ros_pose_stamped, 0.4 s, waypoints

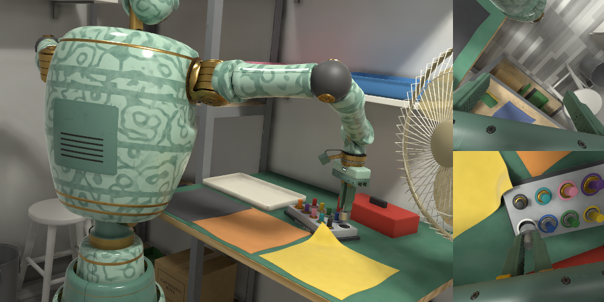R 244 -599 95, 2 2 -100, 76 65 2, 13. L 340 169 233, 0 0 -100, 0 100 0, 110. Base. Camera -1096 -669 519, 93 30 -22, 33 -94 8
right_pose: {position: {x: 0.2440, y: -0.5994, z: 0.0950}, orientation: {x: 0.418, y: 0.908, z: 0.011, w: 0.004}}
right_gripper: {position: 0.0131}
left_pose: {position: {x: 0.3405, y: 0.1690, z: 0.2327}, orientation: {x: 0.001, y: -1.000, z: 0.000, w: 0.000}}
left_gripper: {position: 0.1100}
base: {forward: 0.0000, left: 0.0000, turn_left: 0.000}

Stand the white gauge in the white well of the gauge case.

right_pose: {position: {x: 0.2421, y: -0.6034, z: 0.0747}, orientation: {x: 0.420, y: 0.907, z: 0.008, w: 0.001}}
right_gripper: {position: 0.0000}
left_pose: {position: {x: 0.3410, y: 0.1691, z: 0.2324}, orientation: {x: 0.001, y: -1.000, z: 0.000, w: 0.000}}
base: {forward: 0.0000, left: -0.0001, turn_left: 0.000}
